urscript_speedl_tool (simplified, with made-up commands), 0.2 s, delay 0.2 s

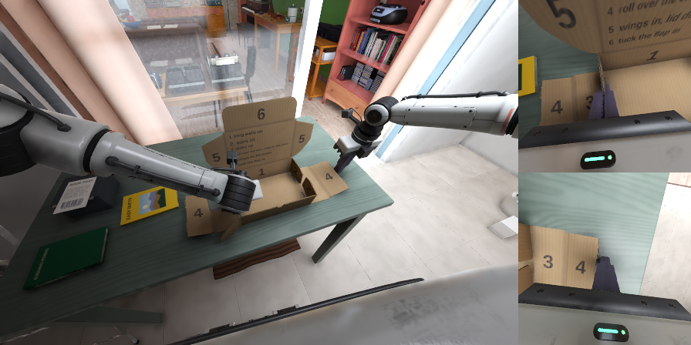R 300 483 442, -4 99 14, 95 0 31, 0. L -84 478 318, -16 83 53, 96 0 30, 2. Base. Head -12 49. Camera 1297, 0 75 66, 100 0 0

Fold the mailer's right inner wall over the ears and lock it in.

right: speedl(in_tool([0.027, -0.048, -0.015, 0.02, -0.03, -0.04]), a=5)
right: rq_move(255)
left: speedl(in_tool([0.000, 0.000, 0.000, 0.00, 0.00, 0.00]), a=5)
left: rq_move(255)
set_base([0.000, 0.000, 0.00])
set_head([0.00, 0.00])
